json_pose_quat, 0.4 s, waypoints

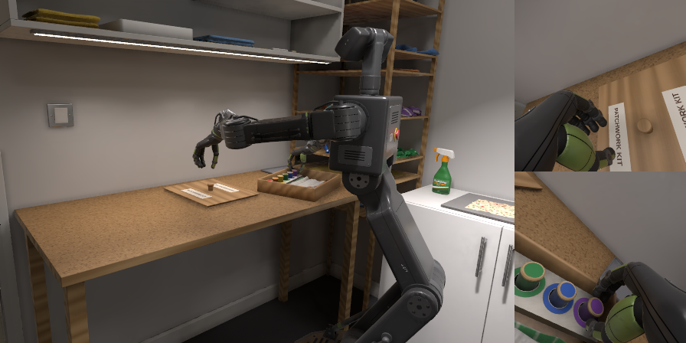R 450 -424 57, 18 -2 -98, 98 -10 18, 31, tips 15 24 124, 24 70 126, 7 70 126, -10 42 56, -22 42 50. L 639 57 136, 0 0 -100, -100 -8 0, 31, tips 15 -24 124, 21 -70 125, 4 -70 126, -13 -70 122, -27 -72 109. Base. Camera -270 1279 453, 47 -85 -22, -87 -49 3
{"right": {"position": [0.450, -0.424, 0.057], "rotation": [0.069, 0.738, 0.669, 0.058], "gripper": 0.031, "thumb": [0.015, 0.024, 0.124], "index": [0.024, 0.070, 0.126], "middle": [0.007, 0.070, 0.126], "ring": [-0.010, 0.042, 0.056], "little": [-0.022, 0.042, 0.050]}, "left": {"position": [0.639, 0.057, 0.136], "rotation": [0.001, 0.734, -0.679, 0.002], "gripper": 0.031, "thumb": [0.015, -0.024, 0.124], "index": [0.021, -0.070, 0.125], "middle": [0.004, -0.070, 0.126], "ring": [-0.013, -0.070, 0.122], "little": [-0.027, -0.072, 0.109]}, "base": [0.000, 0.000, 0.000]}

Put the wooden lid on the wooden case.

{"right": {"position": [0.450, -0.424, 0.075], "gripper": 0.033, "thumb": [0.015, 0.023, 0.124], "index": [0.024, 0.071, 0.126], "middle": [0.007, 0.071, 0.126], "ring": [-0.010, 0.040, 0.064], "little": [-0.021, 0.040, 0.054]}, "left": {"position": [0.640, 0.057, 0.136], "little": [-0.027, -0.073, 0.109]}}
